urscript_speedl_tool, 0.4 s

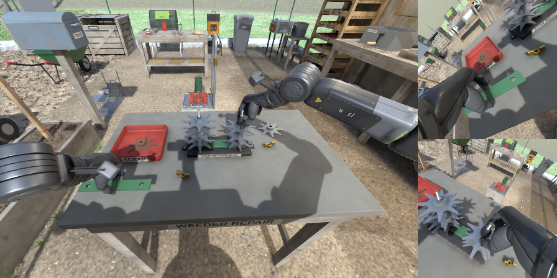R 115 331 457, -34 94 -7, -20 0 98, 13, tips 16 26 124, 15 65 125, 6 45 63, -10 43 56, -22 41 51. L -255 388 248, 0 100 0, 5 0 -100, 25, tips 15 -26 125, 24 -66 126, 6 -66 126, -10 -43 56, -22 -42 51. Base. Head -3 34. Camera 451, 0 67 74, 100 -1 0

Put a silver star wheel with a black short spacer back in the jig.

speedl(in_tool([-0.001, 0.001, -0.001, 0.00, 0.00, 0.00]), a=5) # right
rq_move(208) # right
set_thumb([-0.002, -0.028, 0.005]) # right
set_index([-0.001, 0.028, 0.006]) # right
set_middle([0.000, 0.000, 0.000]) # right
set_ring([0.000, 0.000, 0.000]) # right
set_little([0.000, 0.000, 0.000]) # right
speedl(in_tool([0.000, 0.000, 0.000, 0.00, 0.00, 0.00]), a=5) # left
rq_move(229) # left
set_thumb([0.000, 0.000, 0.000]) # left
set_index([0.000, 0.000, 0.000]) # left
set_middle([0.000, 0.000, 0.000]) # left
set_ring([0.000, 0.000, 0.000]) # left
set_little([0.000, 0.000, 0.000]) # left
set_base([0.000, 0.000, 0.000])
set_head([0.00, 0.00])
